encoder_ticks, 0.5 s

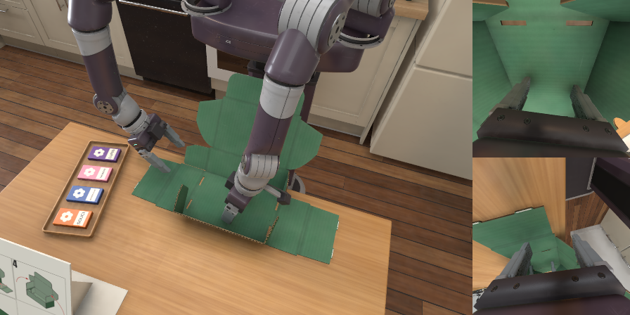R joints 23 48 52 75 54 37 -164, 339 -194 42, -8 56 -83, -100 0 10, 80. L joints -17 49 55 59 43 20 -125, 410 24 18, -4 -23 -97, 98 -19 0, 80. Torso joints 869. Base. Camera 813 163 741, -59 -21 -78, -35 94 1
2315,2597,2642,2905,2659,2465,181,80,1852,2603,2677,2721,2538,2278,631,80,869,0,0,2048

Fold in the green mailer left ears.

2212,2590,2653,2852,2695,2476,261,80,1852,2605,2687,2709,2555,2280,617,80,864,0,0,2048
